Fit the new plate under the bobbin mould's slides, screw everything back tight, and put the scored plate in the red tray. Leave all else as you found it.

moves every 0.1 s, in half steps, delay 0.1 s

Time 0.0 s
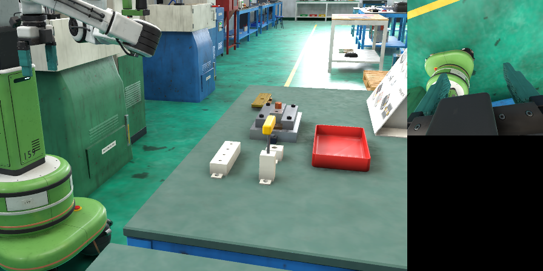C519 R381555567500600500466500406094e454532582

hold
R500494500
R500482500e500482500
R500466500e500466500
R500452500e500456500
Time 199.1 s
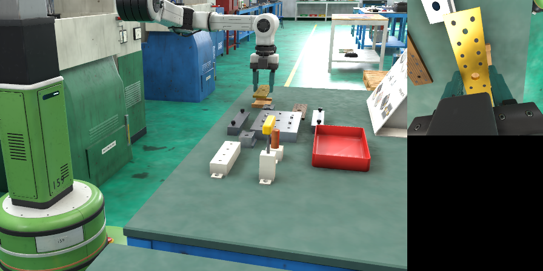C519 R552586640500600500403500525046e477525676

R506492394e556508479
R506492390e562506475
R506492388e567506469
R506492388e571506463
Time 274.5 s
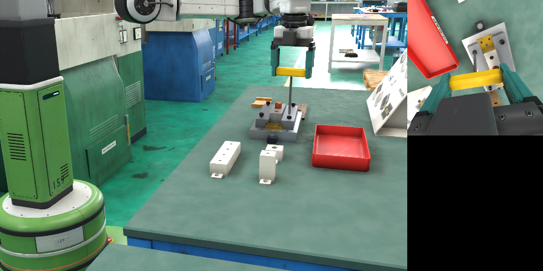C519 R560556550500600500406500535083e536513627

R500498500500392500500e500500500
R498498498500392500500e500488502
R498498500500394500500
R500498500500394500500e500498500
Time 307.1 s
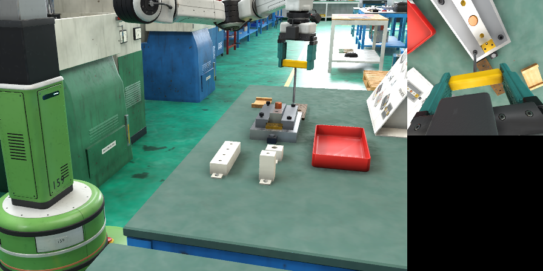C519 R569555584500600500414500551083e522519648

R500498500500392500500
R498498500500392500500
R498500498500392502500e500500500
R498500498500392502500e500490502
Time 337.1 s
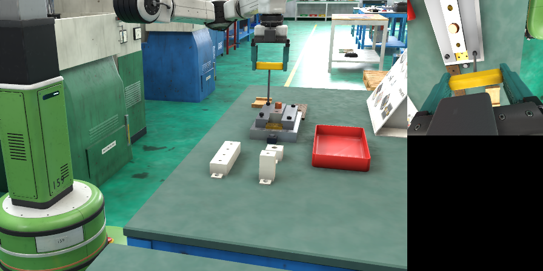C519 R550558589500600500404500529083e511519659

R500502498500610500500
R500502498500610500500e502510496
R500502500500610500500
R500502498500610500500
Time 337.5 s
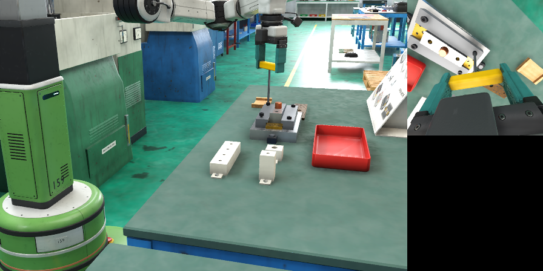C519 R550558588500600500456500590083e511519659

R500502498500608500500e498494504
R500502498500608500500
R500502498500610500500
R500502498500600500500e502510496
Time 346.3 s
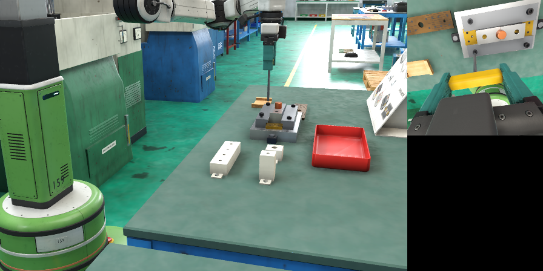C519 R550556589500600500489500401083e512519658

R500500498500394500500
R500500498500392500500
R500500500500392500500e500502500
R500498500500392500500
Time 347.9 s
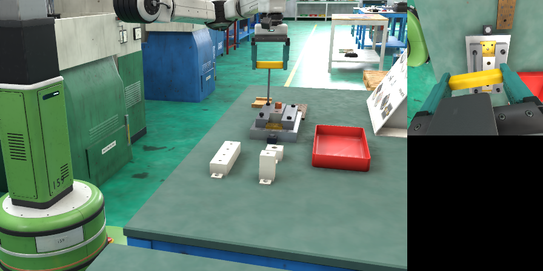C519 R550557588500600500600500491083e512519658

R498506500500556500500
R498502500500590502500
R500502500502606502500e500488504
R498502500502608500500
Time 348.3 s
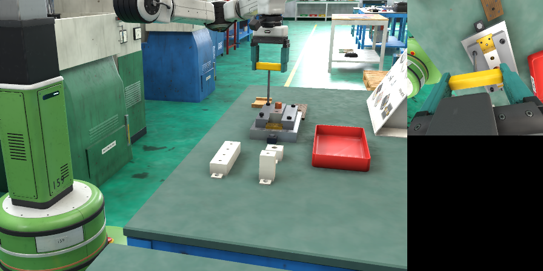C519 R550558588500600500583499444083e511520659

R498502500500608500500
R498502500500610502500e500512498
R500502500500610502500
R500502500500610500500
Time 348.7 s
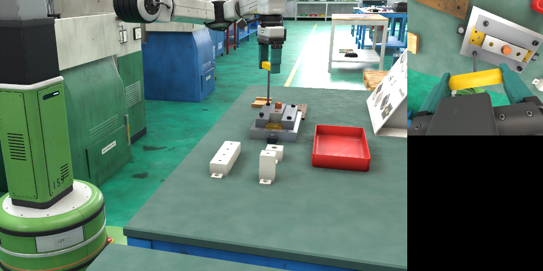C519 R549558588500600500517500401083e511519659

R498502500500610500500e500496500
R500502500500610500500
R500502500500608500500
R500502500500608502500
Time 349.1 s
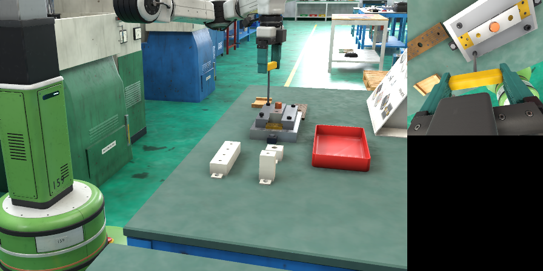C519 R550558589500600500440500420083e511519659

R500502500500610500500
R500502500500610500500
R500502500500610500500
R500502500500610500500
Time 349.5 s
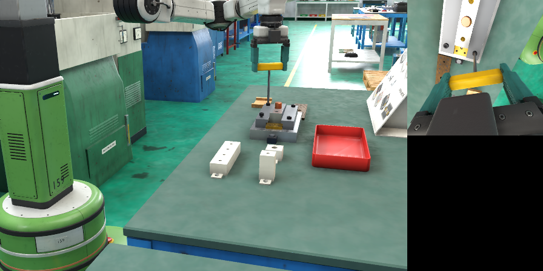C519 R550558589500600500402500479083e511519659

R500502500500608500500
R500502500500608500500
R500502500502610500500
R500502498502610500500
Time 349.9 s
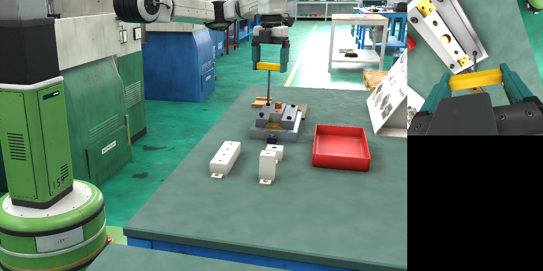C519 R550558589500600500424500565083e511519659

R500502498500608502500
R500502500500608502500
R500502500500610500500
R498502500500610500500
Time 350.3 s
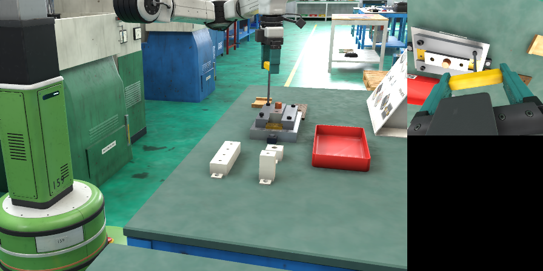C519 R550558588500600500495500600083e511519659

R500502498500610500500
R500502498500602500500
R500502498500566502500
hold
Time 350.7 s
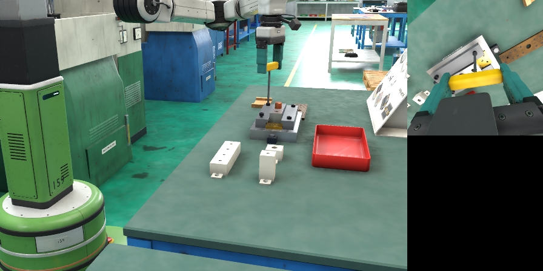C519 R550558588500600500564500577083e511519659

hold
R498502500500504500500
hold
hold
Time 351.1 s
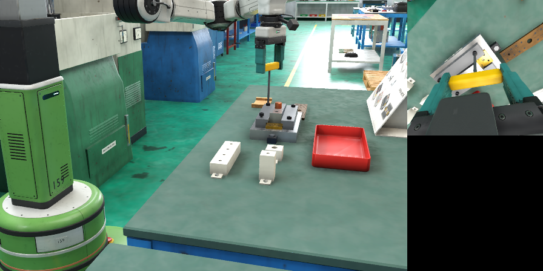C519 R550558588500600500567500574083e511519659

R500502500502490502500
R500500500502480502500
R500492500500482500500
R498480498500488500500e506504494
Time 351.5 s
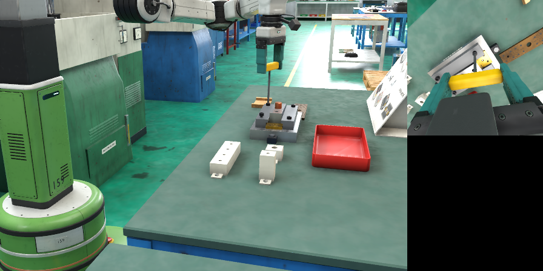C519 R550558588500600500561500580083e511519658

R498466492500480500500
R494460480500468500500e522496480
R487468452500462500500e539496463
R481484422500462500500
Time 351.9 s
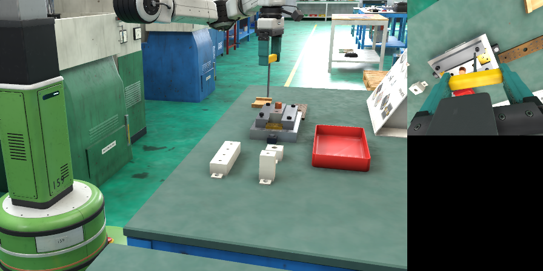C519 R549552586500600500549500587083e514519656

R478492406500462500500
R476494402500462500500
R476500404500462500500
R479506416500462500500e545492433
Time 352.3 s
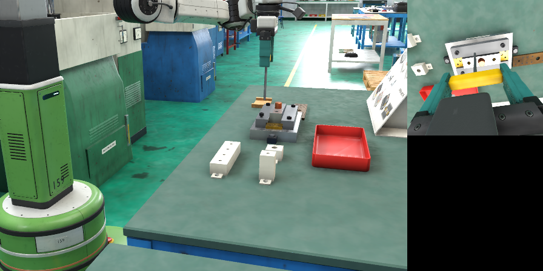C519 R545550568500600500522500598083e526518643

R487520444498460500500e525488460
R492530472498456500500e508486488
R496522490498432500500e500492500
R498506498500406500500e500496500
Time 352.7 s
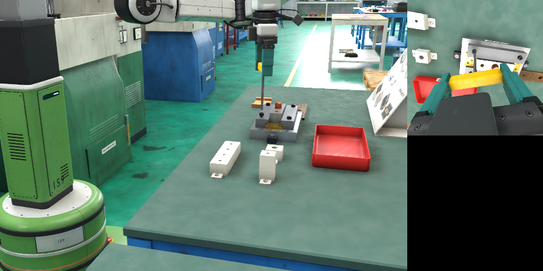C519 R541555555500600500485500599083e532516634

R500500502500394500500
R500500502500392500500
R500498502500392500500e498500504
R498498500500392500500
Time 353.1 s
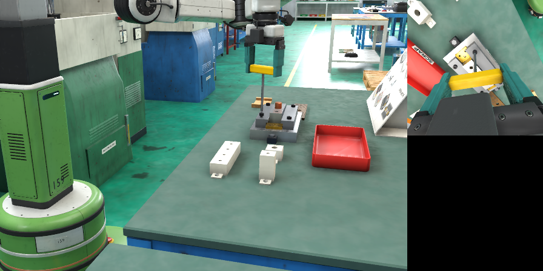C519 R541555555500600500420500559083e532517634

R498500500500392500500e500498500
R498500500500392500500
R498498500500392500500
R498498498500392500500e500502502
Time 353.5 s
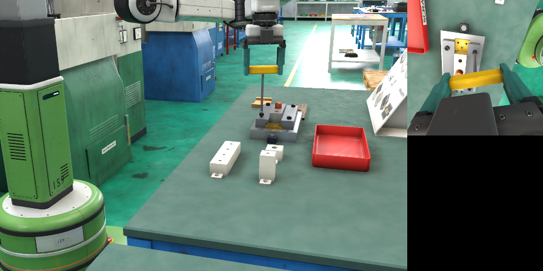C519 R541555555500600500401500483083e532517634

R500500498500390500500
R500500500500390500500e500500500
R500500500500392500500
R498498500500392500500
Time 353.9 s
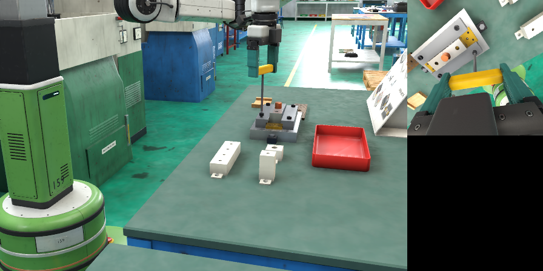C519 R541555555500600500445500416083e532517634

R498498498500392500500e502500498
R500500500500392500500
R500498500500390500500e500500500
R500498500498398500500e498486504
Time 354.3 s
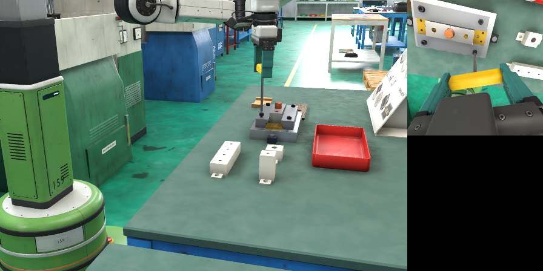C519 R541555554500600500512500401083e532518633

R500500500500436500500
R500500500
hold
R500498500500500500500
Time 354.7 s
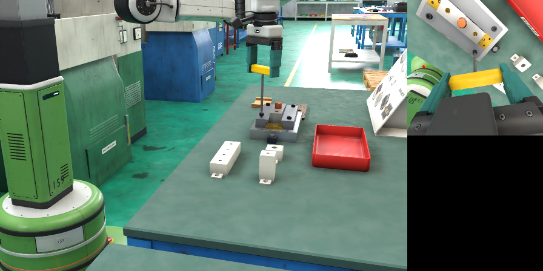C519 R541555554500600500558500418083e532516634

hold
R500502500
R498508500
R498512500500508500500
R500510500500522500500
R500508500500554500500e498496506
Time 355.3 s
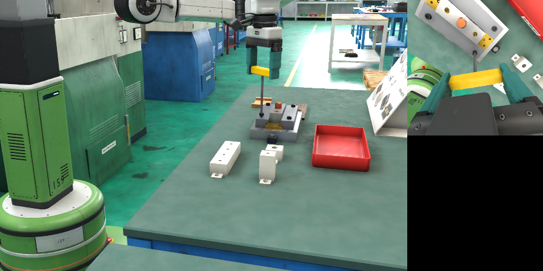C519 R541556554500600500556500417083e532517634

R498502500500588500500
R498502500500604500500
R500502500500608500500
R500502500500608502500e500498500
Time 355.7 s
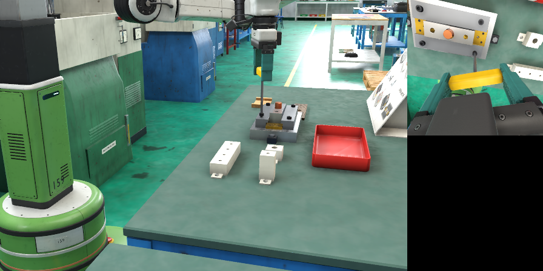C519 R541557554500600500503500400083e532516634

R500502500500606502500
R500502500500606500500
R500502500500608500500
R500502500500608500500
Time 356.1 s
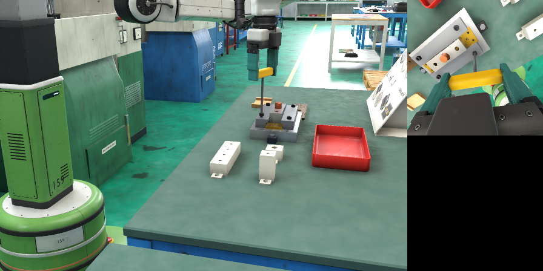C519 R541557555500600500438500422083e532516635

R500502500500608500500
R500502500500608500500
R500502500500606500500
R500502500500606500500e500496500
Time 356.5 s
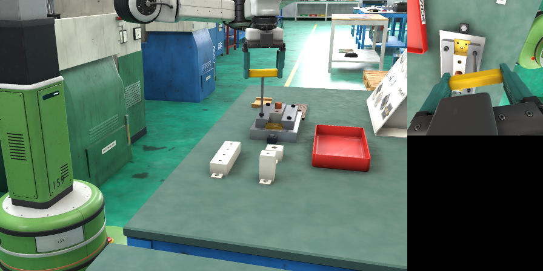C519 R541557555500600500400500491083e532517634

R500502500500608500500
R500502500500608502500
R500502498500608502500e500496500
R500502498500608500500
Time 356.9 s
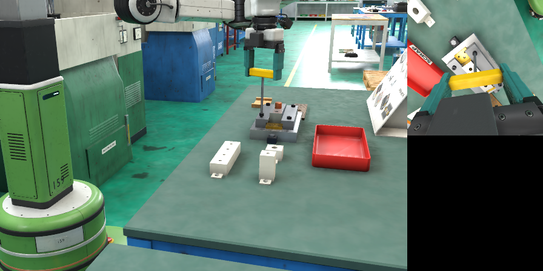C519 R541557555500600500431500573083e532517635

R500502498500608500500
R500502498500606500500
R500502498500606500500
R500502500500608500500
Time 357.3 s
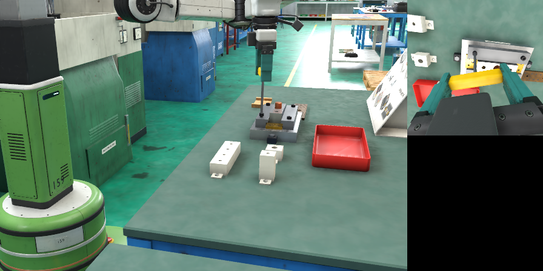C519 R541557554500600500495500600083e532516634

R500502500500608502500
R500502500500608502500
R498500498500598500500
R498490498500548500500
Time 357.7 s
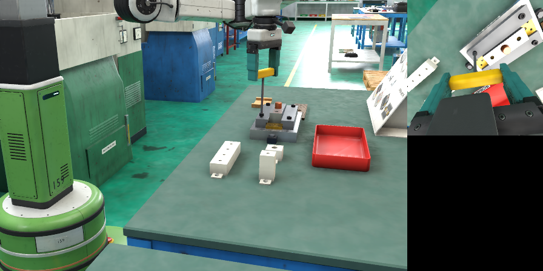C519 R541557554500600500568500573083e532517634

R500482500500492500500
R500484500498442500500
R500494502498408500500e498496504
R500498500500394500500
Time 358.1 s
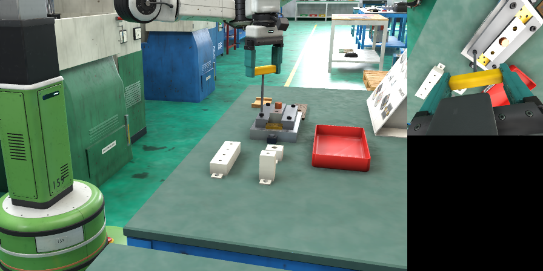C519 R541555554500600500582500557083e532516634

R500498500500392500500
R500498500500394500500e500502500
R500500502500394500500
R500500502500392500500e500498500
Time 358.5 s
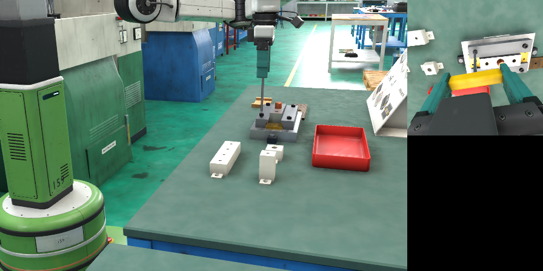C519 R541555554500600500508500600083e532516634

R500500500500392500500
R498498500500392500500
R498498500500392500500e500498498
R498498502500392500500
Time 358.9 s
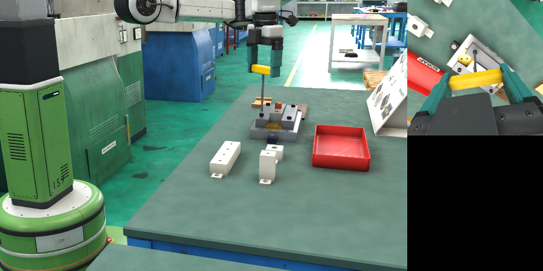C519 R541555555500600500434500575083e532517634

R500500502500392500500
R500500500500392500500e500502500
R498498498500392500500
R498498500500392500500
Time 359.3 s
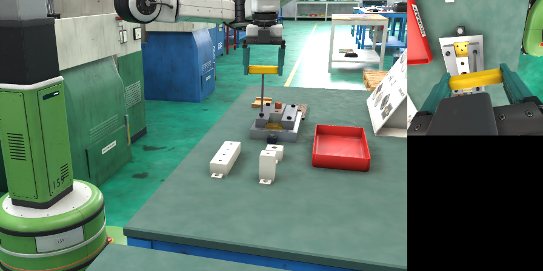C519 R541555555500600500400500504083e532517634

R498500500500392500500e500502500
R498500500500392500500
R500500500500394500500e500500500
R500500498500394500500e500494504
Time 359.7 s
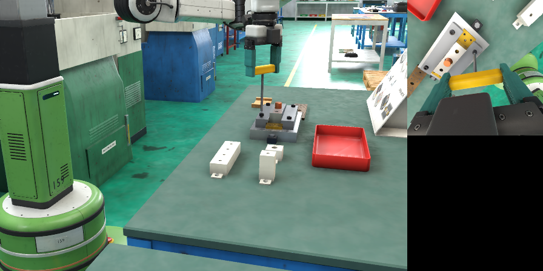C519 R541555555500600500422500438083e532518634

R500498498500392500500e500482506
R498498500500392500500
R500498500498392500500e498498504
R500498498498392500500
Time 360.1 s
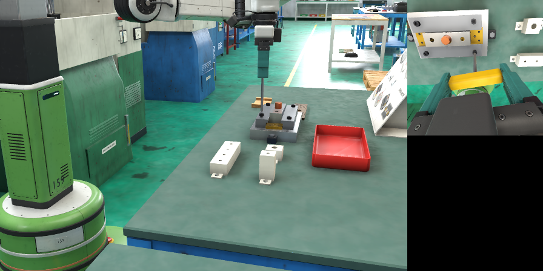C519 R541555555500600500500500400083e532516634

R500500498500392500500
R500500498500392500500e502500498
R500498500500400500500
R500498500500436500500
